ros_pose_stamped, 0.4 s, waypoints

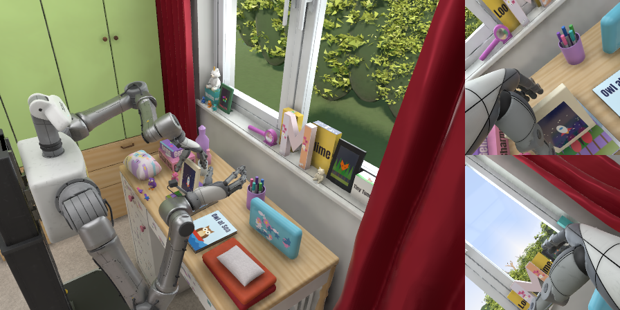R 526 -329 177, 80 58 14, 56 -81 18, 104, tips 9 -10 133, 25 112 135, 7 113 135, -11 113 131. L 529 -65 27, -13 1 -99, -99 5 13, 104, tips 9 10 133, 25 -112 135, 6 -113 136, -11 -113 132. Camera -7 -1109 838, 49 68 -54, 82 -57 3
right_pose: {position: {x: 0.5264, y: -0.3295, z: 0.1769}, orientation: {x: -0.602, y: -0.261, z: -0.736, w: 0.167}}
right_gripper: {position: 0.1037}
right_thumb: {thumb_x: 0.0088, thumb_y: -0.0100, thumb_z: 0.1331}
right_index: {index_x: 0.0249, index_y: 0.1122, index_z: 0.1349}
right_middle: {middle_x: 0.0065, middle_y: 0.1127, middle_z: 0.1354}
right_ring: {ring_x: -0.0114, ring_y: 0.1131, ring_z: 0.1314}
left_pose: {position: {x: 0.5294, y: -0.0648, z: 0.0268}, orientation: {x: 0.687, y: -0.723, z: -0.048, w: 0.046}}
left_gripper: {position: 0.1037}
left_thumb: {thumb_x: 0.0088, thumb_y: 0.0101, thumb_z: 0.1330}
left_index: {index_x: 0.0249, index_y: -0.1120, index_z: 0.1347}
left_middle: {middle_x: 0.0062, middle_y: -0.1125, middle_z: 0.1356}
left_ring: {ring_x: -0.0112, ring_y: -0.1130, ring_z: 0.1316}

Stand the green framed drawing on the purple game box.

right_pose: {position: {x: 0.5264, y: -0.3295, z: 0.1770}, orientation: {x: -0.602, y: -0.261, z: -0.736, w: 0.166}}
left_pose: {position: {x: 0.5505, y: -0.0565, z: 0.1110}, orientation: {x: 0.688, y: -0.724, z: -0.036, w: 0.036}}
left_thumb: {thumb_x: 0.0087, thumb_y: 0.0095, thumb_z: 0.1333}
left_index: {index_x: 0.0249, index_y: -0.1116, index_z: 0.1349}
left_middle: {middle_x: 0.0061, middle_y: -0.1121, middle_z: 0.1355}
